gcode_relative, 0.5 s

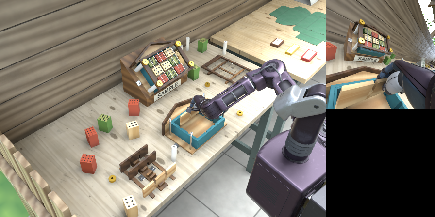R 587 -114 118, 38 7 -92, 76 -59 27, 0, tips -4 41 99, 19 39 102, 2 52 107, -9 36 47, -17 32 46. Base. Camera -187 591 1076, 60 -43 -67, -58 -81 0

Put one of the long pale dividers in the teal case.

G91 G1 X0.2 Y3.2 Z-15.4 A-2.8 B-0.7 C0.4 S0.0
